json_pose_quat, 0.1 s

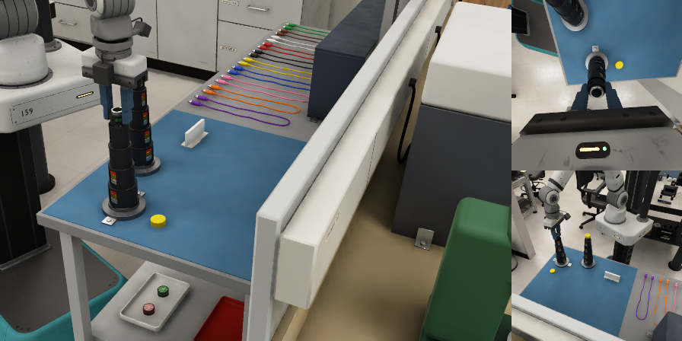R 535 -35 218, 0 0 -100, 93 37 0, 30. Base. Camera 1400 -607 732, -56 64 -52, 72 69 6
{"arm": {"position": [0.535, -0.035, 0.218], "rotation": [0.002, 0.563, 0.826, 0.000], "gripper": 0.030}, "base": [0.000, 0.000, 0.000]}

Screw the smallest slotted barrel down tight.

{"arm": {"position": [0.535, -0.034, 0.218], "rotation": [0.002, 0.758, 0.652, -0.001], "gripper": 0.019}}
